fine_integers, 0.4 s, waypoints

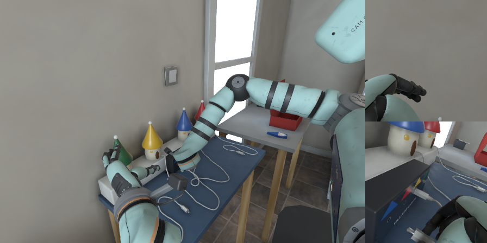R 562 -148 33, 44 -5 -90, -11 -99 0, 3, tips 15 27 90, 15 47 92, 5 37 56. L 477 171 301, 44 -87 -22, -85 -33 -40, 81, tips 13 10 103, 18 -89 104, 3 -89 105. Base. Camera 191 399 533, 53 -76 -39, -83 -56 -3
56178,-14807,3332,30257,-1674,7101,268,1460,2673,9035,1547,4656,9175,510,3746,5560,47718,17076,30053,15692,-15081,16366,8060,1270,1025,10334,1784,-8897,10429,343,-8946,10526,0,0,0

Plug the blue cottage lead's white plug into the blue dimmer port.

58504,-15207,3297,30708,-1935,5154,0,1560,3073,8935,1563,4329,8994,508,3756,5587,47752,17071,30038,15687,-15075,16370,8060,1270,1025,10334,1784,-8896,10429,343,-8945,10527,3,-20,0
